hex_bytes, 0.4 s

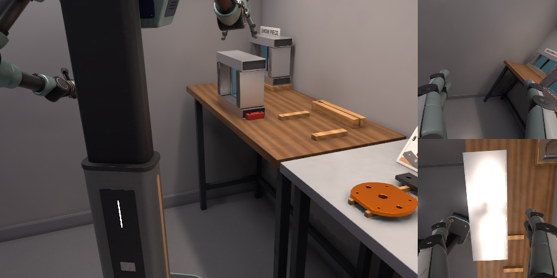R 131 164 1664, -5 98 17, 95 0 31, 126, tips 0 -75 145, 12 74 147, -12 74 147. L -521 329 1466, 14 20 97, 94 -34 -7, 126, tips 0 75 145, 12 -74 147, -12 -74 147. Base. Camera 1386, -1 37 93, 100 4 0

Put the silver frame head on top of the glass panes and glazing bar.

81B7F778C800800800000800800800800800800800800800800800800800800800000800800800800800800800800800800800800
